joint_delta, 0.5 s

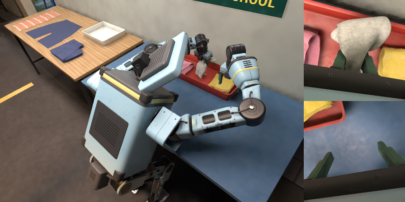R joints 151 52 -90 99 108 -107 49, 507 -293 185, 1 -1 -100, 1 -100 1, 100. L joints 138 -5 -96 38 -90 82 -136, 717 1 93, 31 0 -95, 0 -100 0, 30. Torso joints 259. Base. Camera -331 -651 945, 45 56 -70, 70 -71 -11

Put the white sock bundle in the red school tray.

L475545499611517521563499 B500500500
